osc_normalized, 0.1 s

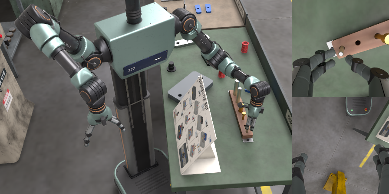R 397 -332 1360, 0 0 -100, 0 100 0, 126, tips 0 -75 146, 12 74 147, -12 74 147. L 448 399 1009, 2 -10 -100, -62 78 -9, 19, tips 0 19 146, 12 -18 146, -12 -17 146. Base. Camera 1230 -528 2358, -65 30 -70, 48 87 -7

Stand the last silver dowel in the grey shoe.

[0.000, 0.000, 0.000, 0.000, 0.000, 0.000, -1.00, 0.000, 0.000, 0.000, 0.000, 0.000, 0.000, 0.000, 0.000, 0.000, -0.003, -0.002, -0.039, 0.000, 0.000, 0.000, 0.69, 0.000, 0.000, 0.000, 0.000, 0.000, 0.000, 0.000, 0.000, 0.000, 0.000, 0.000, 0.000]
